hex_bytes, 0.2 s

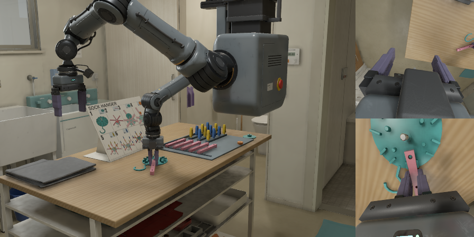R -118 521 1564, 0 100 0, 100 0 0, 17. L -376 210 1214, 0 100 0, 56 0 83, 94. Base. Camera 542, 0 20 98, 100 1 0

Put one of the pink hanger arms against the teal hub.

77A7F57FF800800800FF8800800800800800800000800800800
